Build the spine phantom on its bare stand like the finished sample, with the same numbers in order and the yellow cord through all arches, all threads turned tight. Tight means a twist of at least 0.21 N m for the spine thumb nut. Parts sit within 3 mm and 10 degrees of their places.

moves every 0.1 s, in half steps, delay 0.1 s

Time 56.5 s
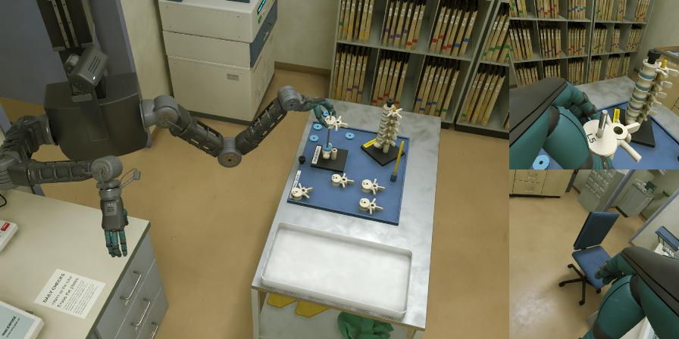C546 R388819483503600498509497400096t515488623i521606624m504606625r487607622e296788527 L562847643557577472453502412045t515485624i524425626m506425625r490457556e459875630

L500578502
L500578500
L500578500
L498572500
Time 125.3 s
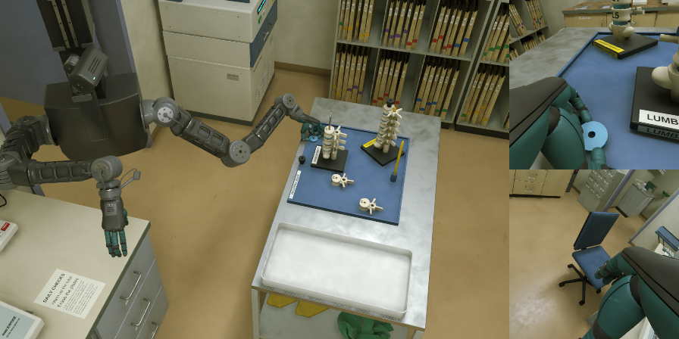C546 R388819483503600498509497400096t515488623i521606624m504606625r487607622e296788527 L553898673514589456405501470021t517480606i517430607m506456573r490459565e467866620

Li501506498m500500497r500500497
Lt500492498i501508498m500500497r500500497
Lm500500497
Lm500500497r500500497
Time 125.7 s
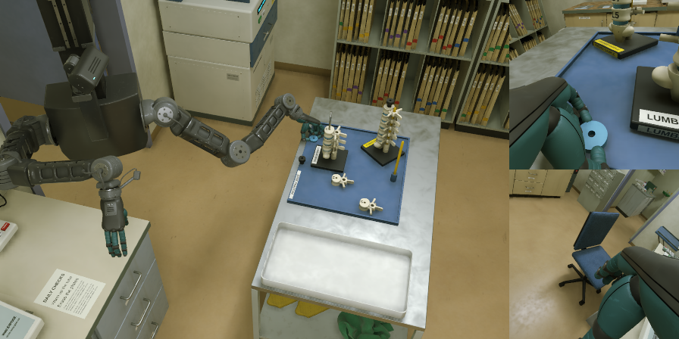C546 R388819483503600498509497400096t515488623i521606624m504606625r487607622e296788527 L553898673514589456405501470020t517478607i517430608m506456569r490459561e467866620

Lm500500497
Lm500500497r500499497
hold
Lm500500497r500499498
hold
Lm500499498r500499498
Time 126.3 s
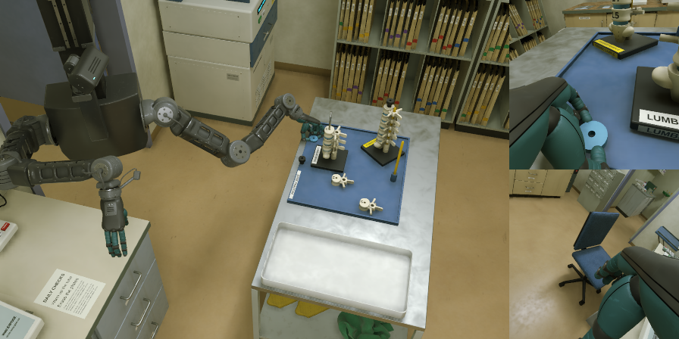C546 R388819483503600498509497400096t515488623i521606624m504606625r487607622e296788527 L553898673514589456405501470020t517478607i517430608m506456564r490458557e467866620

hold
hold
L502486500
L502468500
L508446495500502500500t499494498r500499500
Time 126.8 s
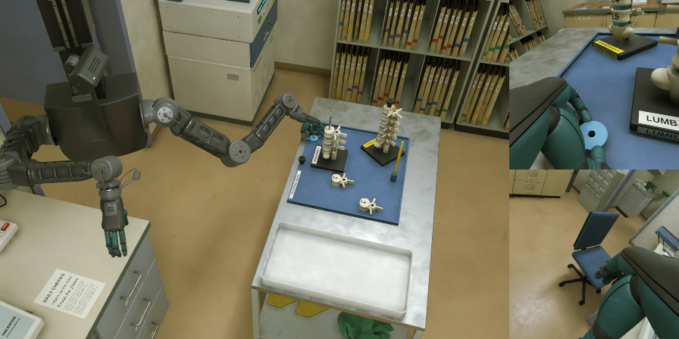C546 R388819483503600498509497400096t515488623i521606624m504606625r487607622e296788527 L553897673514589456405501470021t517478607i517430608m506455563r490457556e467865620

L513434489t499497499i501506498
L520420482500504500500i501505499m500500501r500500501
L527412475500506500500t500498499
L531406472500508500500m500500502r500501502
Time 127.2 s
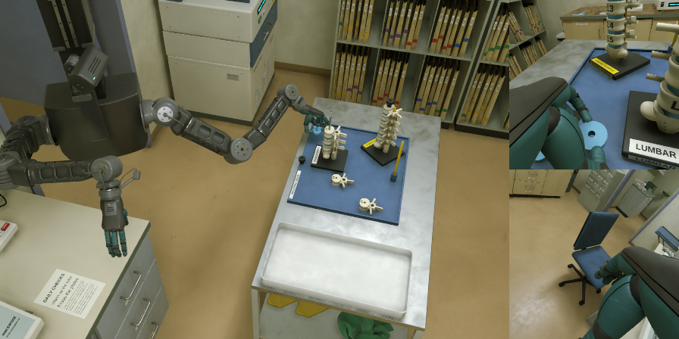C546 R388819483503600498509497400096t515488623i521606624m504606625r487607622e296788527 L556882670513589456404501472021t517478607i517430608m506455563r490457556e470862620

L533406470498508500500i501505498
L535408468498508500500t500497499
L535410468500510500500t500498499
L535410468500510500500
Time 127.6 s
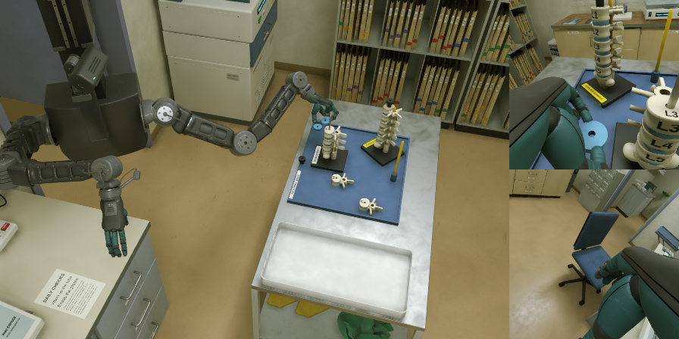C546 R388819483503600498509497400096t515488623i521606624m504606625r487607622e296788527 L564860663510589455402500479021t517478607i517430608m506455565r490458558e476852623

L533408468498510498500
L533408468498508498500
L531410468500508500500
L527418471500506500500
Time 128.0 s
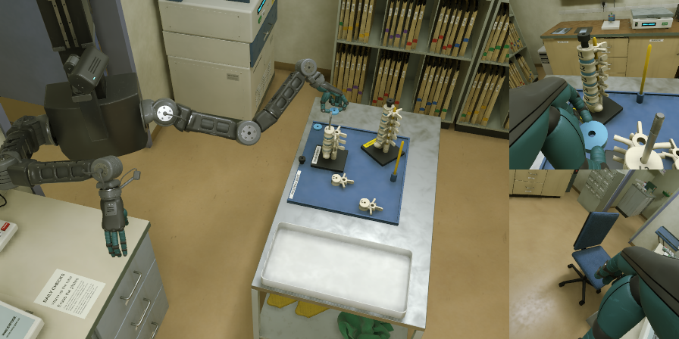C546 R388819483503600498509497400096t515488623i521606624m504606625r487607622e296788527 L571841656507589454401500486021t517478607i517430608m506455565r490458558e481841628

L521428475498504498500
L516448482
L511464489500502500500
L506482495
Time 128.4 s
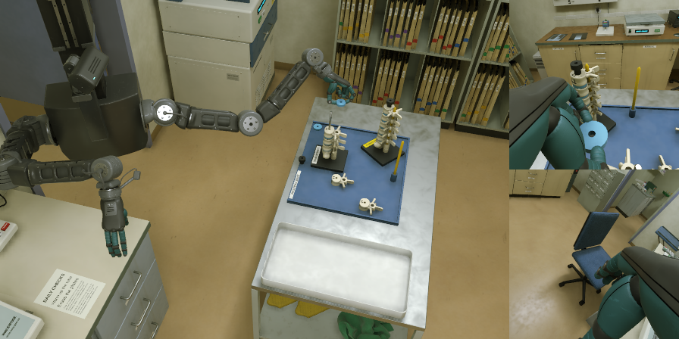C546 R388819483503600498509497400096t515488623i521606624m504606625r487607622e296788527 L574829652506589454401500488021t517478607i517430608m506455565r490458558e483833632

hold
hold
hold
hold
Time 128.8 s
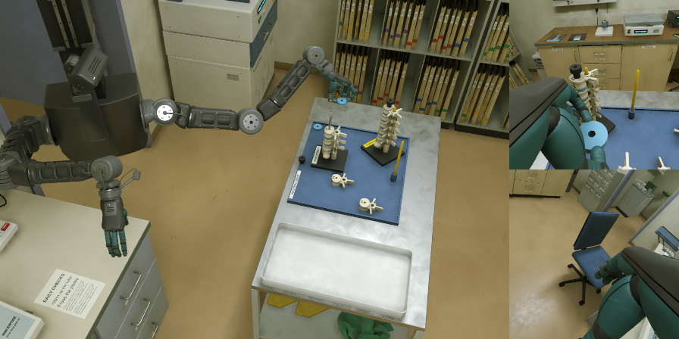C546 R388819483503600498509497400096t515488623i521606624m504606625r487607622e296788527 L575828652506589454401500488021t517478607i517430608m506455565r490458558e483832632

L486502485
L471502473498500498500
L459506460
L455506459498500500500
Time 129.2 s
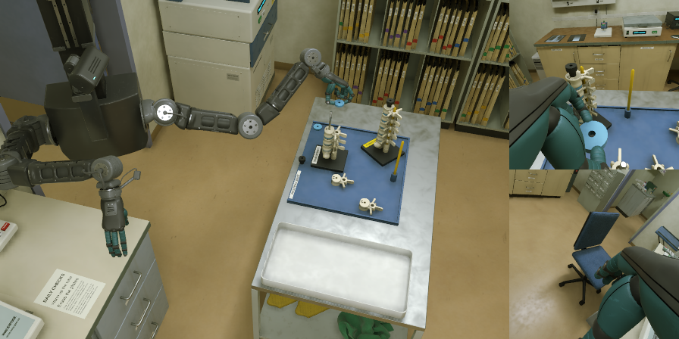C546 R388819483503600498509497400096t515488623i521606624m504606625r487607622e296788527 L569829647507588453401501488021t517478607i517430608m506455565r490458558e481838627

L464506464t500497499
L475506477t500496499i500506498m500500499
L487508489t500497499i500505498r500500499
L496508496
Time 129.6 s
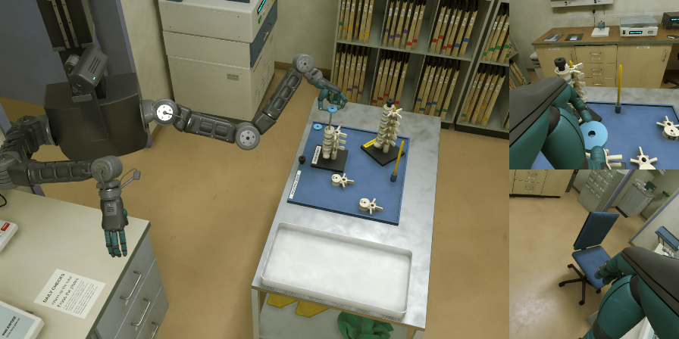C546 R388819483503600498509497400096t515488623i521606624m504606625r487607622e296788527 L564830641507588453401501488021t517478607i517430608m506455564r490458558e480843622

L500508500
L502508502m500500501r500500501
L500508500
L500510500
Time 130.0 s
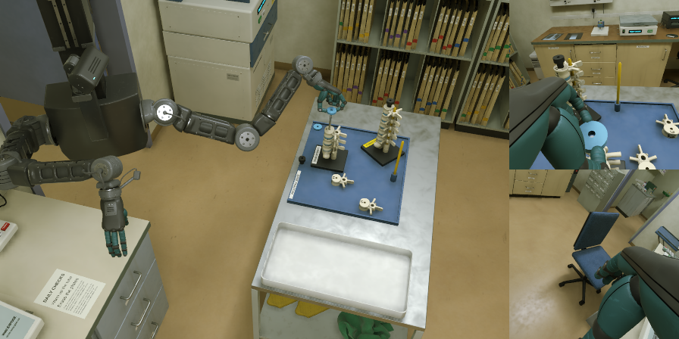C546 R388819483503600498509497400096t515488623i521606624m504606625r487607622e296788527 L564832641506588453401501488021t517478607i517430608m506455565r490458558e479845621

hold
hold
hold
L500510500
L500524500
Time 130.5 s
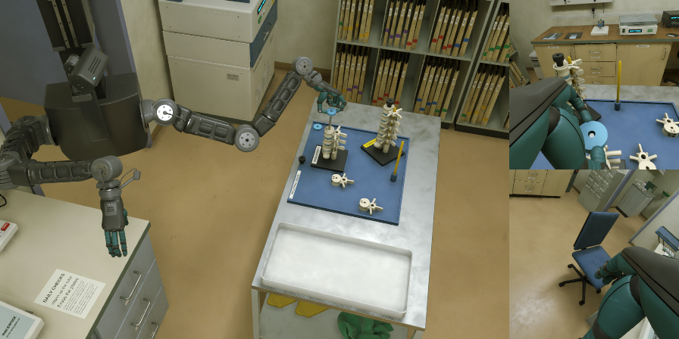C546 R388819483503600498509497400096t515488623i521606624m504606625r487607622e296788527 L564833641507588453401501488021t517478607i517430608m506455565r490458558e479846621

L500542500
L498556500
L498568500
L500570500
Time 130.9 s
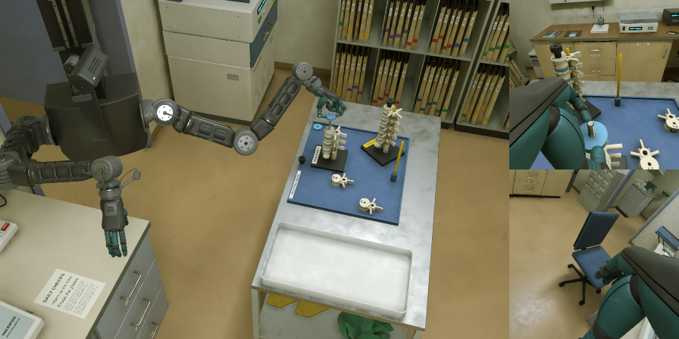C546 R388819483503600498509497400096t515488623i521606624m504606625r487607622e296788527 L564842641507588453401501488021t517478607i517430608m506455565r490458558e476851618

L500558500
L500540500
L500526502
L500516500
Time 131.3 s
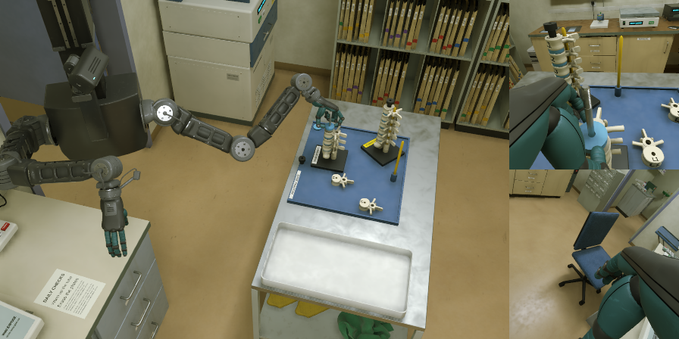C546 R388819483503600498509497400096t515488623i521606624m504606625r487607622e296788527 L563853641506588453401501488021t517478607i517430608m506455565r490458558e474855616

L500508500
hold
hold
hold
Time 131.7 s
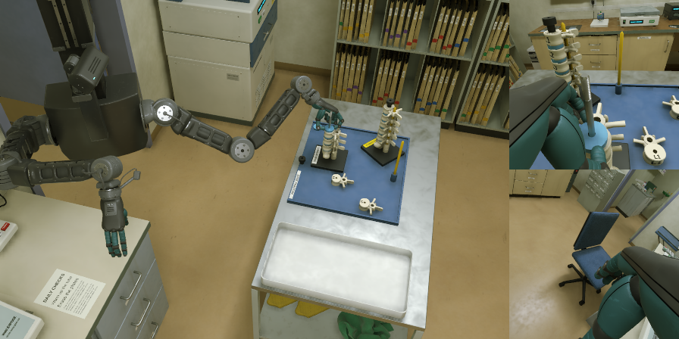C546 R388819483503600498509497400096t515488623i521606624m504606625r487607622e296788527 L564855642507588453401501488021t517478607i517430608m506455565r490458558e473856616

Lt500499499i500502499
Lt500501500i500501500
Lt500502500i500498500
Lt499504500i499496500
Lt497506501i499492500m500501502r500501502
Lt498505500i499494500m500501505r500501505
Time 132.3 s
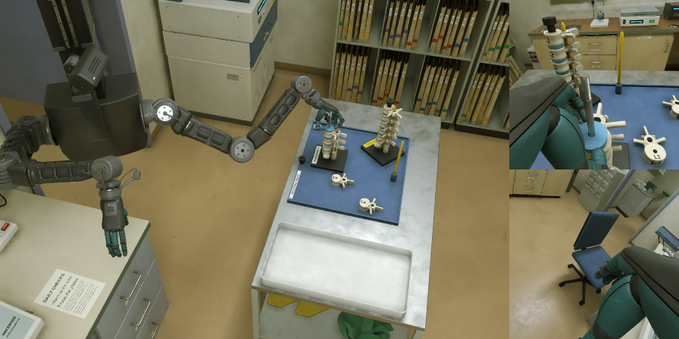C546 R388819483503600498509497400096t515488623i521606624m504606625r487607622e296788527 L564855642506588453401501488026t517481607i516427608m506455565r490458558e473856616

Lt500502500m500501507r500501505
Lm500500506r500501505
L500496504m500500504
L499488512t500499500r500501502
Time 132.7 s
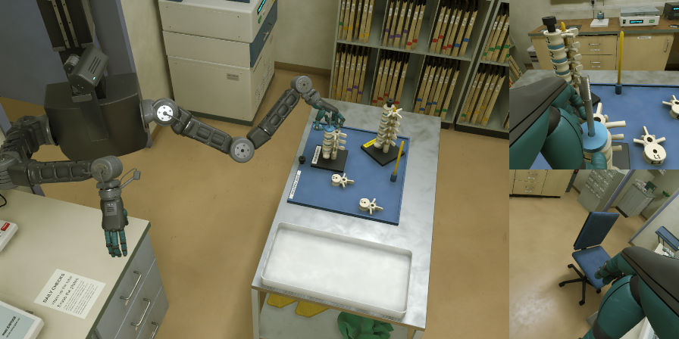C546 R388819483503600498509497400096t515488623i521606624m504606625r487607622e296788527 L564855642506588453401501488031t516485607i516422608m506456572r490459564e473856616

L496480523m500500501r500500501
L497474530r500500501
L496468541
L494462551
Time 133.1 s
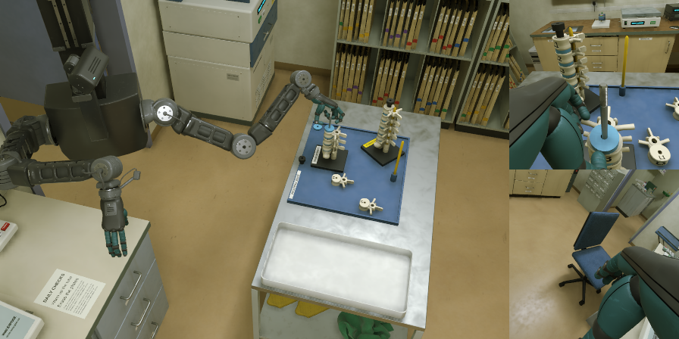C546 R388819483503600498509497400096t515488623i521606624m504606625r487607622e296788527 L563850648507588453401501488030t516484607i516422608m506456574r490460566e476852620

L494462551
L494470541
L497482525
L497492510
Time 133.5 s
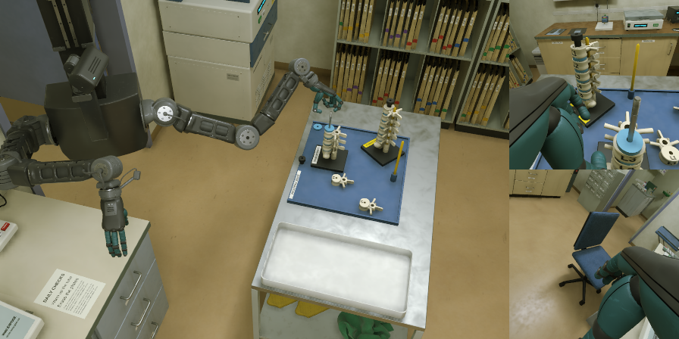C546 R388819483503600498509497400096t515488623i521606624m504606625r487607622e296788527 L562844656506588453401501488030t516484607i516422608m506456574r490460566e478848625

hold
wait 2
Lt500501501i500500502m500500501
Lt501504508i501494510m500499512
Lt502513515i502483516m499486535
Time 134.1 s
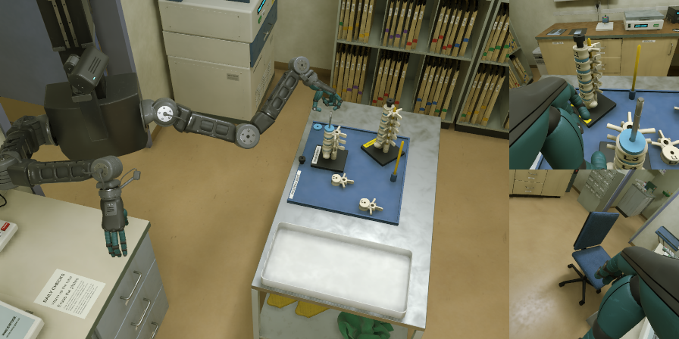C546 R388819483503600498509497400096t515488623i521606624m504606625r487607622e296788527 L562843657506588453401501488031t516484608i516421609m506456575r490460566e479847626

Lt498522514i505477513m499463546
Lt499522507i505484506m501443536
Li506494501m501458517
Lt500506500i504496500m501474502
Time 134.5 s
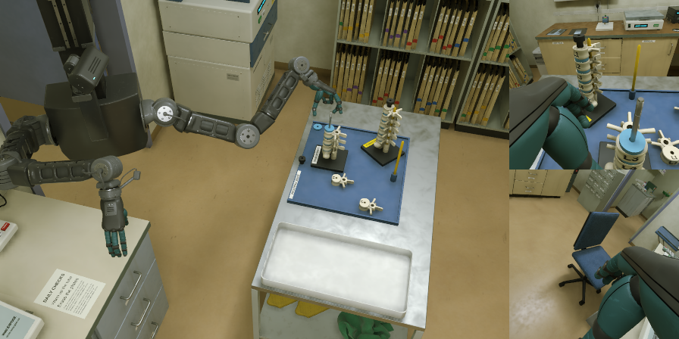C546 R388819483503600498509497400096t515488623i521606624m504606625r487607622e296788527 L562843657506588453401501488088t516508623i521397625m506412625r490460566e479847626

Lt499503500m500488499
hold
hold
hold
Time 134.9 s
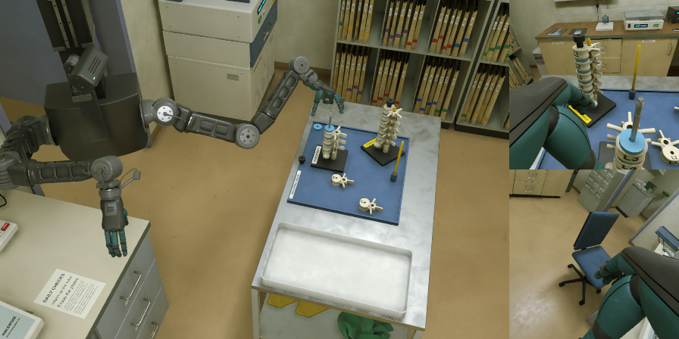C546 R388819483503600498509497400096t515488623i521606624m504606625r487607622e296788527 L562843657506588453401501488096t515512623i524394624m506394625r490460566e479847626

L507488489t500489501i500516501m500513500
L513476474
L523462457498494500500t500486500i500513500m500512500
L530458440498488500500t500489500i500504500m500510500
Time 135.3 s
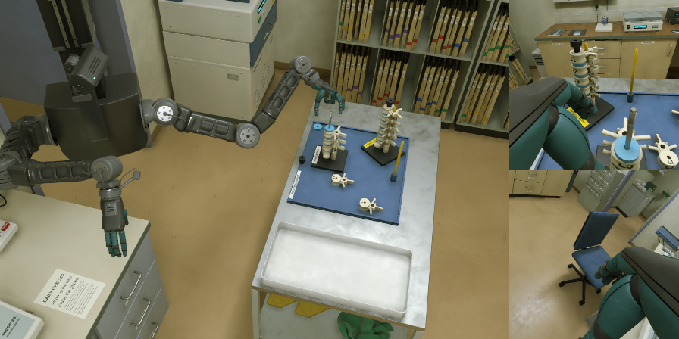C546 R388819483503600498509497400096t515488623i521606624m504606625r487607622e296788527 L563840653507588453401501488080t515502624i524409625m506405625r490460566e479846625

L536462424496484498500t500494500i500504500m500505500
L538476411496480498500t500496500m500505500
L540496405496472498500t500495500i500503500m500501500
L538516405494468499500t500499500i500501500
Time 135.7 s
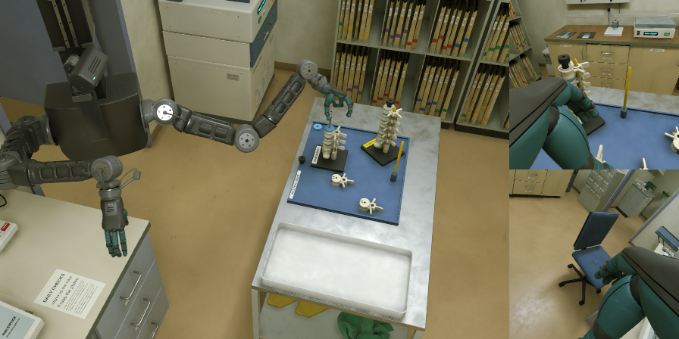C546 R388819483503600498509497400096t515488623i521606624m504606625r487607622e296788527 L571833637513587452403501474065t515493624i524414625m506413625r490460566e479845621

L532536408494466497500m500501500e475540455
L528550412494466497500t500501500
L525562417494466497500
L521566421494464497500
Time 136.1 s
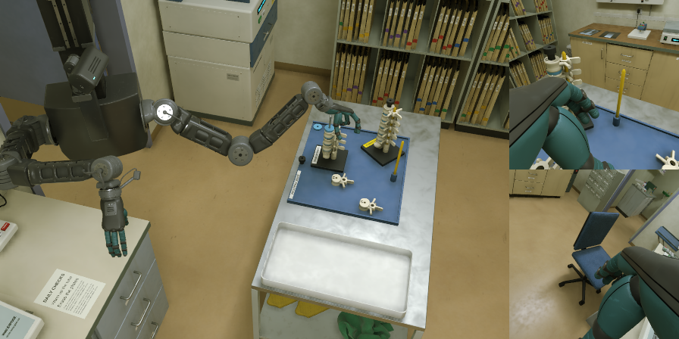C546 R388819483503600498509497400096t515488623i521606624m504606625r487607622e296788527 L579843615528584454414501449063t515492624i524414625m506414625r490460566e472855608

L518572424496464496500
L516576426496464496500
L514578428495464494500
L512578428495464494500
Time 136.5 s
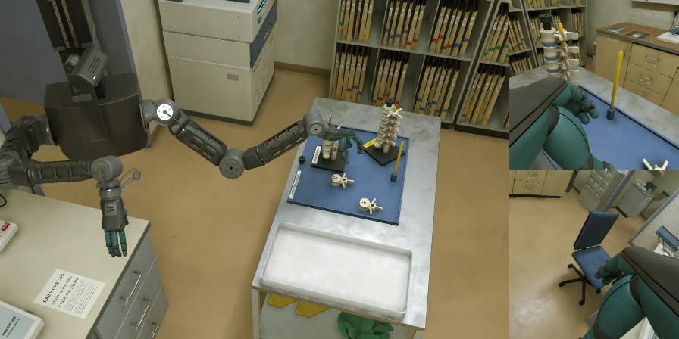C546 R388819483503600498509497400096t515488623i521606624m504606625r487607622e296788527 L584858600542581460430501428063t515492624i524414625m506414625r490460566e464861599

L508578429496466496500
L506576431496466496500
L503570437497468494500
L502562445497472494500
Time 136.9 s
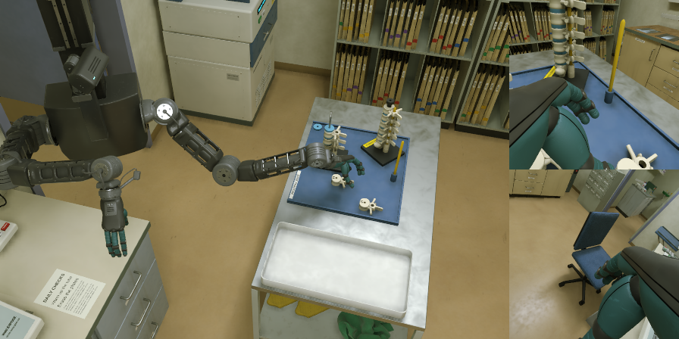C546 R388819483503600498509497400096t515488623i521606624m504606625r487607622e296788527 L585874586553579469450501414063t515492624i524414625m506414625r490460566e460863593

L499546458498480496500
L499530472
L499516488500496500500
L500506496
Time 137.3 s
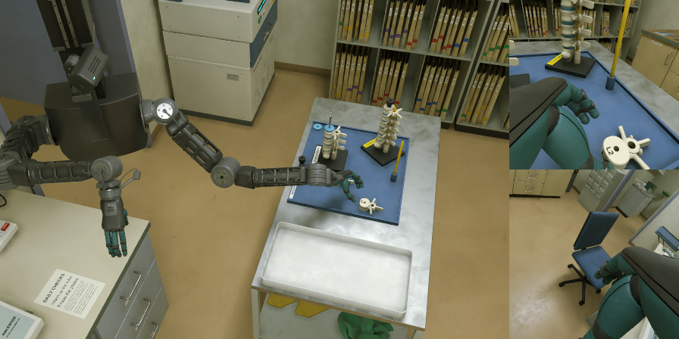C546 R388819483503600498509497400096t515488623i521606624m504606625r487607622e296788527 L585881580558578474458501409063t515492624i524414625m506414625r490460566e460862591

L500500500
hold
L502502500
L512514497
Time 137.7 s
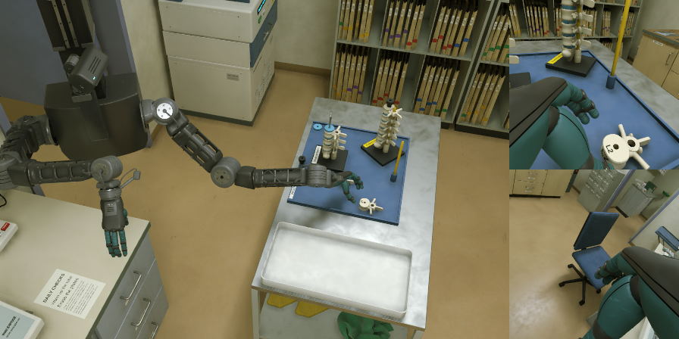C546 R388819483503600498509497400096t515488623i521606624m504606625r487607622e296788527 L586882579557578474458501409063t515492624i524414625m506414625r490460566e460861591

L523526491
L533534486
L533540486
L525536489
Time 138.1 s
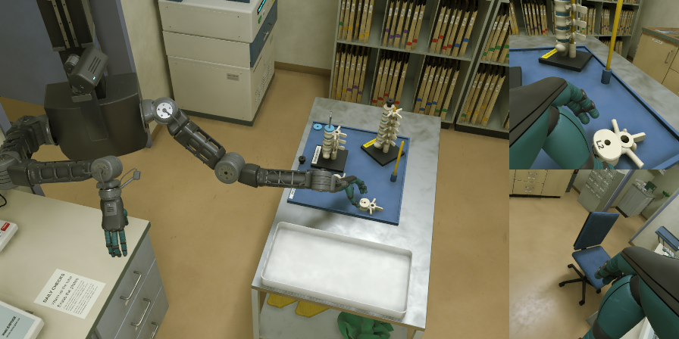C546 R388819483503600498509497400096t515488623i521606624m504606625r487607622e296788527 L592888577558578474458501409063t515492624i524414625m506414625r490460566e466855593

L515528494
L506516497
L502506498
hold
